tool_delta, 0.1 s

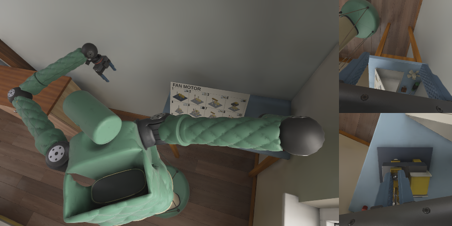R 384 1202 446, 0 100 0, -36 0 93, 10. L -541 913 826, 19 98 -7, 36 0 93, 90. Base. Camera 1296, -13 87 48, 99 15 0

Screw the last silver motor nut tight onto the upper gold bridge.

R500501501500500502490 L500500500500500500500 B500500500
